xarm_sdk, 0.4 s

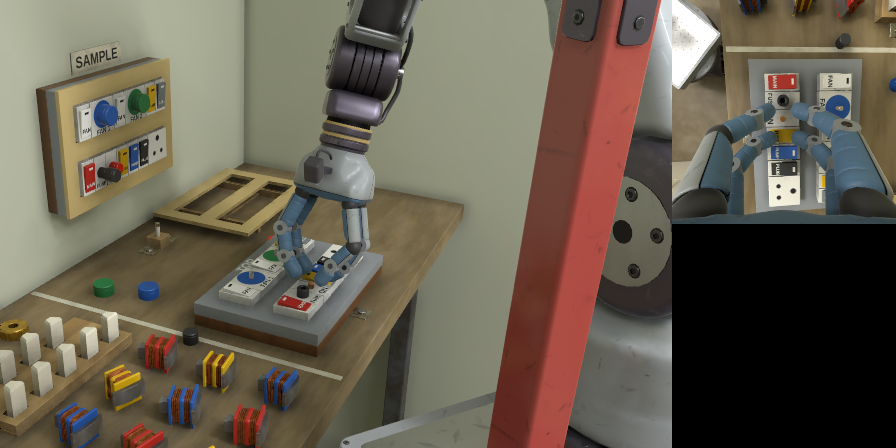R 696 87 844, -15 28 -95, 76 65 7, 17, tips 18 -17 147, 18 16 146, -18 16 145, -18 -17 145. Base. Camera -35 469 1265, 80 -45 -40, -47 -88 5
arm.set_servo_cartesian([695.9, 87.1, 843.6, 175.5, -18.3, 131.9])
arm.set_gripper_position(112)
arm.move_thumb(18.5, -16.6, 146.5)
arm.move_index(18.4, 16.0, 146.2)
arm.move_middle(-18.4, 16.1, 145.0)
arm.move_ring(-18.4, -16.9, 145.3)
base.move(0.0, 0.0, 0.0)

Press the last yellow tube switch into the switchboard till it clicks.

arm.set_servo_cartesian([694.2, 89.4, 826.5, 175.9, -18.8, 131.8])
arm.set_gripper_position(113)
arm.move_thumb(18.4, -16.3, 146.4)
arm.move_index(18.4, 16.3, 146.3)
arm.move_middle(-18.4, 16.5, 147.1)
arm.move_ring(-18.4, -16.9, 147.3)
